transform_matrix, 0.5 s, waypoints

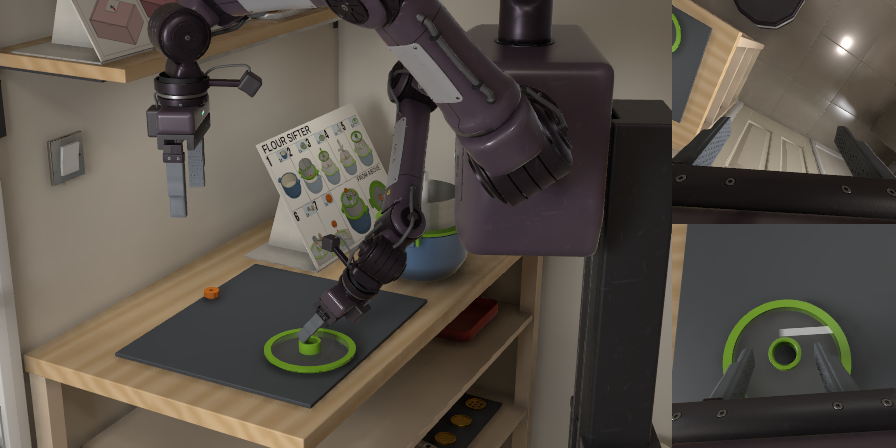R 369 -291 66, 57 -30 -76, -47 -89 0, 63. L 492 145 465, 0 0 -100, 0 100 0, 110. Base. Camera 198 1490 927, 7 -93 -35, -100 -7 0
right matrix: 0.674 -0.465 0.574 0.369 -0.355 -0.885 -0.301 -0.291 0.648 -0.001 -0.762 0.066; gripper: 0.063
left matrix: -1.000 0.000 -0.002 0.492 0.000 1.000 0.002 0.145 0.002 0.002 -1.000 0.465; gripper: 0.110
base: 0.000 0.000 0.000

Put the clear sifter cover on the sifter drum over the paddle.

right matrix: 0.675 -0.464 0.573 0.379 -0.355 -0.886 -0.299 -0.297 0.647 -0.001 -0.763 0.037; gripper: 0.023
base: 0.000 0.000 -0.001
